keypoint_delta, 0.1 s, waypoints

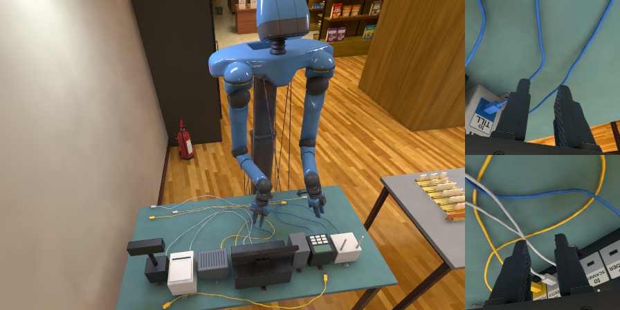R 83 1110 746, -17 93 -33, 88 -1 -47, 28. L 427 1109 796, 29 93 -25, 65 0 76, 28. Base. Camera 1195, -3 64 77, 100 5 0

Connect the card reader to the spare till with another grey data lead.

R473501504495500505492501500 L490501506501500507507500503 B500500500
